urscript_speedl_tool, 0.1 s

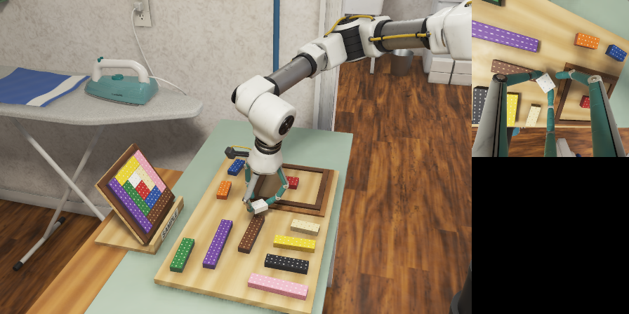R 26 719 912, -13 96 24, 53 -14 84, 37, tips 0 -27 199, 17 10 198, -24 15 199. Base. Camera 801, -2 54 84, 100 4 0

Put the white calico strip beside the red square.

speedl(in_tool([0.005, 0.137, 0.023, 0.16, 0.10, -0.65]), a=5)
rq_move(222)
set_thumb([0.000, 0.000, 0.000])
set_index([0.000, 0.000, 0.000])
set_middle([0.000, 0.000, 0.000])
set_base([0.000, 0.000, 0.00])
